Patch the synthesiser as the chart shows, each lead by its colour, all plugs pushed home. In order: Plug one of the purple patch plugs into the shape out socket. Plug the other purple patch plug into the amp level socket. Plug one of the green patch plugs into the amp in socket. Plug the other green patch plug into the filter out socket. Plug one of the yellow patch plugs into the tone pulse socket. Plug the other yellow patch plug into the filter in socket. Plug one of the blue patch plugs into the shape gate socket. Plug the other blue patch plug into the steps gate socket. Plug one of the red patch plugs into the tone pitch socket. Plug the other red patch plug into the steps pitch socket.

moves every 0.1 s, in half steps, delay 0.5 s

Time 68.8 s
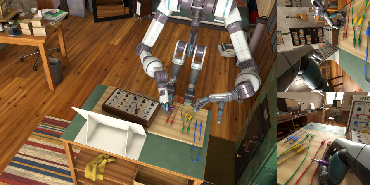C541 R572810564542590487470500405012t525535633i526581635m509554593e524775706 L609748492450553431581500441119t521514652i530370654m506370654e706743606

Rt500504500i501495500
Ri500495500
Ri500495500
Rt500502500i500495500
Rt500503500i501495500
Rt500499500i500499500
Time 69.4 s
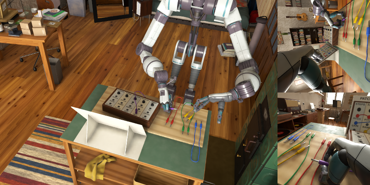C541 R572810564542590487470500405007t524538633i526578635m509554593e524775706 L609747492450553431581500441119t521514652i530370654m506370654e706743606

Rt500502499i500498498m500500499
Rt501505498i501496497m500499496
Rt501507497i501494496
Ri501495497m500500496
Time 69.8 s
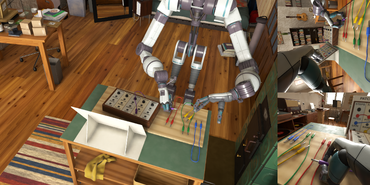C541 R572810564542590487470500405002t524540633i527572636m509554593e524775706 L609747492450553431581500441119t521514652i530370654m506370654e706743606

Rt501505499i501495499m500500496
Rt500502500i500497500m500500496
Rm500500496
Rt500503499m500500496
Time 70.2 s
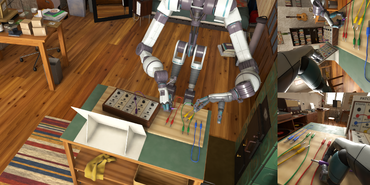C541 R572810564542590487470500405001t524541633i527571635m509554591e524775706 L609748492450553431581500441119t521514652i530370654m506370654e706743606

Ri501497498m500501497
R500490500t501506497i501494497
R498476498t501509496i502491495m500501499
R495454497m500501498
